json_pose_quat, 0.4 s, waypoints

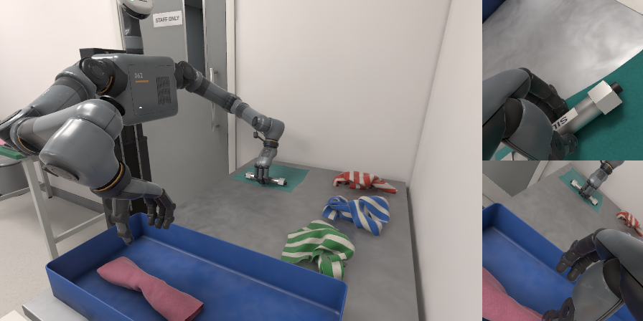R 520 -444 955, 0 0 -100, -2 100 0, 50, tips 17 14 124, 27 80 125, 6 80 125, -16 80 121. L 498 212 819, 0 20 -98, 0 98 20, 17, tips 18 -32 122, 25 -65 124, 6 -65 124, -14 -66 121. Base. Camera 919 -754 1260, -45 83 -32, 88 48 0
{"right": {"position": [0.520, -0.444, 0.955], "rotation": [0.001, 0.009, -1.000, -0.001], "gripper": 0.050, "thumb": [0.017, 0.014, 0.124], "index": [0.027, 0.080, 0.125], "middle": [0.006, 0.080, 0.125], "ring": [-0.016, 0.080, 0.121]}, "left": {"position": [0.498, 0.212, 0.819], "rotation": [0.000, 0.000, 0.995, 0.099], "gripper": 0.017, "thumb": [0.018, -0.032, 0.122], "index": [0.025, -0.065, 0.124], "middle": [0.006, -0.065, 0.124], "ring": [-0.014, -0.066, 0.121]}, "base": [0.000, 0.000, 0.000]}

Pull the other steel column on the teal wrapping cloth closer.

{"right": {"thumb": [0.017, 0.013, 0.124], "index": [0.026, 0.080, 0.125], "ring": [-0.016, 0.081, 0.121]}, "left": {"position": [0.498, 0.183, 0.819], "rotation": [0.004, 0.000, 0.995, 0.102], "gripper": 0.002, "thumb": [0.021, -0.063, 0.109], "index": [0.023, -0.046, 0.117], "middle": [0.006, -0.054, 0.120], "ring": [-0.014, -0.062, 0.120]}, "base": [0.000, 0.000, -0.001]}
